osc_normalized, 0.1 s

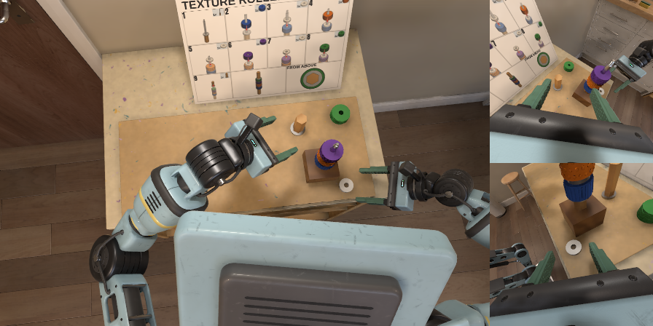R 385 -336 59, 38 67 -64, 87 -50 -1, 66. L 534 -151 218, 19 -80 -57, -97 -23 -1, 75. Base. Camera 312 7 1030, 23 -7 -97, -33 -95 0

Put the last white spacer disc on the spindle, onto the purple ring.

[0.028, 0.042, -0.052, 0.000, 0.000, 0.000, -0.20, 0.000, 0.000, 0.000, 0.000, 0.000, 0.000, -0.36, 0.000, 0.000, 0.000]
